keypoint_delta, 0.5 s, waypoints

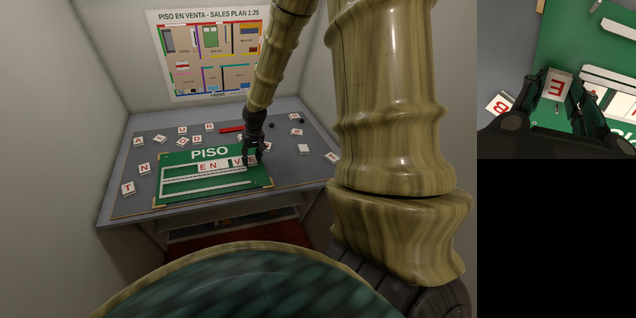R 58 607 554, 1 100 0, -98 1 -21, 44. Head -25 48. Camera 648, 0 74 67, 100 0 0

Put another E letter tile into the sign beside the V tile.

R464500492495501498504501500
